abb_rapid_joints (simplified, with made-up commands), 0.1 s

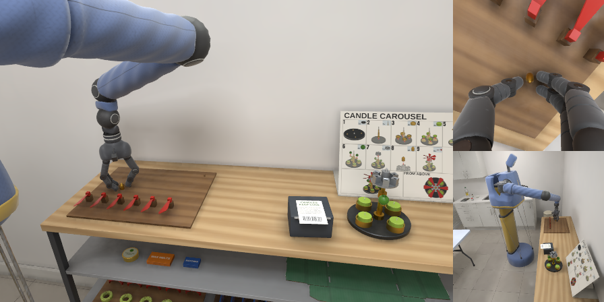R joints 81 2 -112 85 -67 -8 44, 682 169 30, 1 0 -100, -64 77 -1, 25, tips 0 -22 176, 15 24 178, -15 27 178. Torso joints 902. Base. Camera -92 -703 638, 80 43 -41, 45 -89 -5
MoveAbsJ [81.2,2.0,-111.7,85.1,-67.5,-7.7,43.9], v10, fine, tool0;
g_MoveTo 24.8;
Set_thumb [0.0,-21.8,176.5];
Set_index [15.2,24.5,177.8];
Set_middle [-15.2,26.6,177.8];
Set_torso [901.8];
Set_base [0.0,0.0,0.0];

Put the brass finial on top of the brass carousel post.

MoveAbsJ [81.1,2.0,-111.7,85.2,-67.4,-7.8,43.9], v10, fine, tool0;
g_MoveTo 18.8;
Set_thumb [0.0,-18.8,177.5];
Set_index [15.2,17.5,175.8];
Set_middle [-15.2,26.9,177.7];
